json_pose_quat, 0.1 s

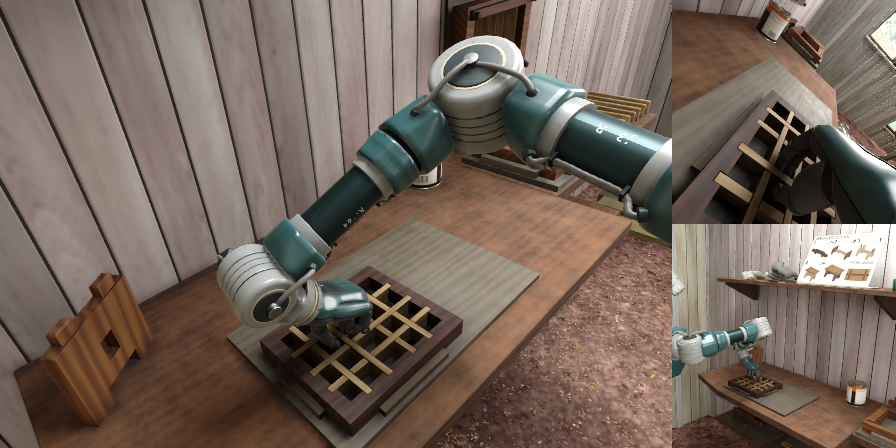R 511 -150 37, -4 -7 -100, -16 -98 7, 11, tips 15 34 125, 24 60 125, 7 60 126, -10 43 56, -22 42 51. Base. Camera 203 200 544, 54 -64 -55, -80 -60 -9
{"arm": {"position": [0.511, -0.150, 0.037], "rotation": [0.034, 0.996, -0.080, -0.017], "gripper": 0.011, "thumb": [0.015, 0.034, 0.125], "index": [0.024, 0.060, 0.125], "middle": [0.007, 0.060, 0.126], "ring": [-0.010, 0.043, 0.056], "little": [-0.022, 0.042, 0.051]}, "base": [0.000, 0.000, 0.000]}

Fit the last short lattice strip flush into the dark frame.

{"arm": {"gripper": 0.017, "thumb": [0.015, 0.031, 0.125], "index": [0.024, 0.062, 0.126], "middle": [0.007, 0.063, 0.126], "ring": [-0.010, 0.042, 0.060], "little": [-0.021, 0.040, 0.053]}}
